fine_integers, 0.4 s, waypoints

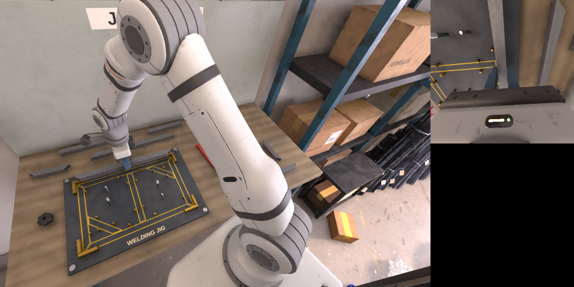R 563 119 47, 0 -1 -100, 97 -23 0, 20. Base. Camera 57 222 671, 46 -51 -73, -64 -76 12
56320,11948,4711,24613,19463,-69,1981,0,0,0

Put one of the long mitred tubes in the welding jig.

56020,12123,4570,24618,19450,-69,0,-81,0,1
